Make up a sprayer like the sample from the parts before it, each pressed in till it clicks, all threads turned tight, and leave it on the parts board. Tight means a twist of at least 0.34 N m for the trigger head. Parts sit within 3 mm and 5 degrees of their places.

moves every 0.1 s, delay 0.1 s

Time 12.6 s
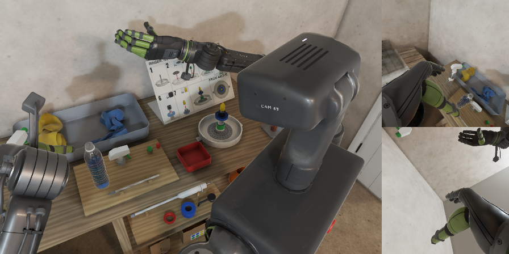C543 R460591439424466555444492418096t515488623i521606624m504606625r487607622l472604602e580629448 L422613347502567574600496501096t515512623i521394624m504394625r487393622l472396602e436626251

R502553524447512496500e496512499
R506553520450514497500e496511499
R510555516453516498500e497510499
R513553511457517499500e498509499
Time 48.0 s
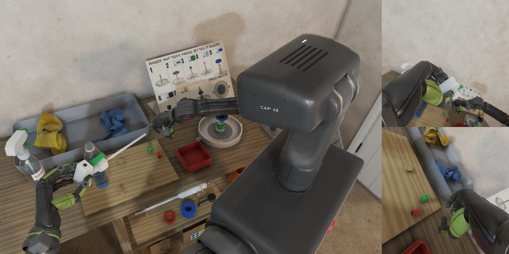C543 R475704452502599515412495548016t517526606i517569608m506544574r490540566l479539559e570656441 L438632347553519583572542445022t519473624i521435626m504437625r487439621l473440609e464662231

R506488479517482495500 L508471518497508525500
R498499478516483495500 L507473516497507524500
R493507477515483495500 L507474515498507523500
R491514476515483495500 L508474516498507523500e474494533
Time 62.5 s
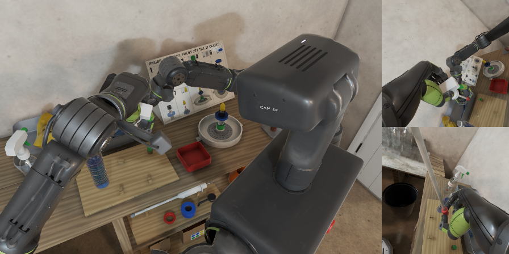C543 R461650397496598479401494490003t517533606i519557608m507546563r490543556l478542551e549635442 L472597363492585553469548418022t518473624i521435626m503437625r488438621l473440609e428619280

Rt500499500i500501500
Rt500497501i500503500
Rt500494500i500504499
Rt499487499i498514499m500499505r500498504l500500503
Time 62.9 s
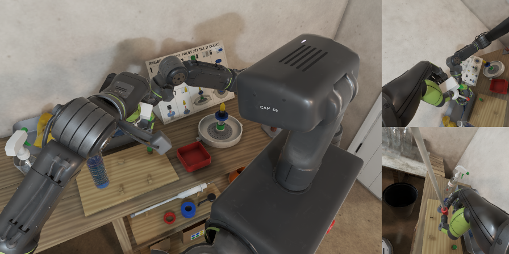C543 R461650397496598479401494490006t518531607i519560608m507546563r490543556l478542551e548635442 L473597363492584553469549418022t518473624i521435626m503437625r488438621l473440609e428619280

Rt498490499m500499506l500499503
Rt499495500i498508500m500500506r500498507l501498506
R501497499m500500506r500500504l500499503
R502492501t500501500m500499505r500500504l500500503
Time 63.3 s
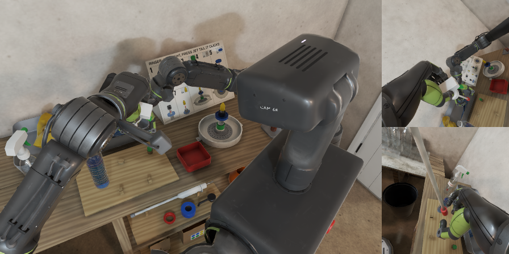C543 R461650397496598479401494490022t516521606i517572607m507545569r490541562l478540556e548635442 L473597363492585553469548418022t518473624i521435626m503437625r488438621l473440609e428619280

R502485502t500501500m500499504r500500502l500500502
R502477504r500500502
R502475505t500495500i499506500r500500502 L502499500500499500500
R500486505498502501500t499488510i498515514l501500501 L501498502499497499500
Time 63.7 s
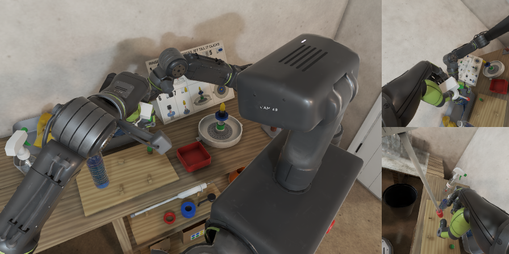C543 R461643398496598479401494490021t516522606i517572607m507544574r490541565l478540558e548632442 L473597363492585553469548418022t518473624i521435626m503437625r488438621l473440609e428619280

R497502505494504502500t499481517i498527518r500499501 L501497505497495498500
R493516509489507504500t497476516i499523514 L500496511494491496500
R490525512485511506500t499481508l500499501 L500494516492486494500
R487531515481514508500t501491502 L500492520489482492500
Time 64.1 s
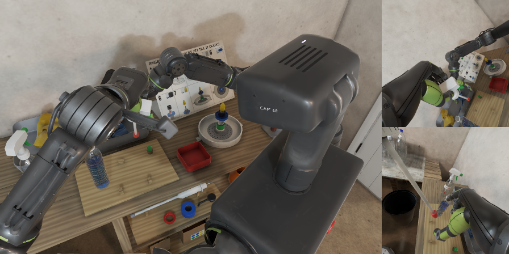C543 R458645401490594468401489499059t515498625i515601625m507544574r490540566l479540559e549634442 L472596366491588546481544412022t518473624i521435626m503437625r488438621l473440609e428615283

R485534515478515509500t501497499 L499491522488479491500
R485537515477516510500t500499500 L499490523488478491500
R486538514478517510500 L498491523488478491500
R487540513478516509500 L497491522488478491500
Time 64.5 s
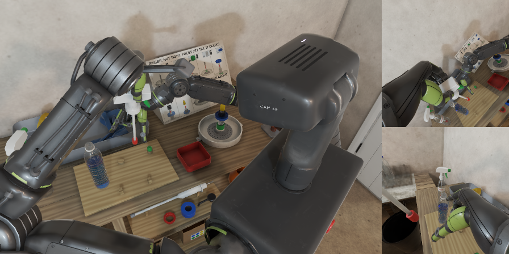C543 R451660406469578445405481526065t515492624i515600626m507544574r490540566l478539560e557651440 L471593375493596527514528405022t518473624i521435626m503437625r488438621l473440609e431601296

R488541512478516509500e515538483 L497491521488478491500e519471527
R488542510477517509500 L498492519489481492500e520469518
R487540508477516509500 L498494516491484493500e519470509
R485539506478516509500 L498495510494488495500e515478505
